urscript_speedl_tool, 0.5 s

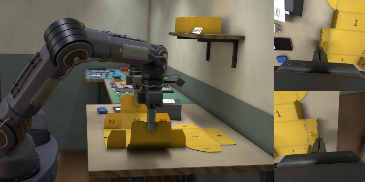R 53 306 1000, 0 100 -1, 14 -1 -99, 2. L 8 306 1323, 0 100 0, 15 1 -99, 2. Base. Camera 404, 1 19 98, 100 -3 0

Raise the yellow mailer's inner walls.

speedl(in_tool([-0.001, -0.079, -0.035, 0.00, 0.00, 0.00]), a=5) # right
rq_move(255) # right
speedl(in_tool([0.000, 0.080, -0.035, 0.00, 0.00, 0.00]), a=5) # left
rq_move(255) # left
set_base([0.000, 0.000, 0.000])
